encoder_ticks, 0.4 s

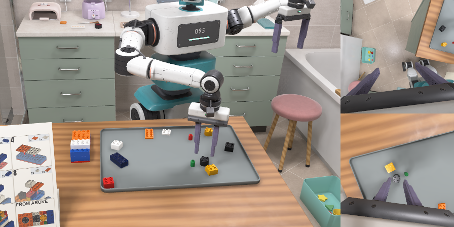R joints 91 34 -92 75 -89 89 84, 557 -219 58, -1 0 -100, -69 -73 1, 44. L joints 137 58 -103 107 -58 109 -129, 364 288 296, 0 0 -100, 0 -100 0, 128. Torso joints 344. Base. Camera 1511 -936 838, -75 45 -48, 49 87 5
3082,2437,1004,2899,1037,3064,3005,44,3612,2713,876,3264,1388,3289,581,128,344,0,0,2048

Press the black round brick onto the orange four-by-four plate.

3075,2433,1003,2896,1032,3054,3005,44,3611,2713,876,3263,1388,3289,581,128,344,0,0,2048
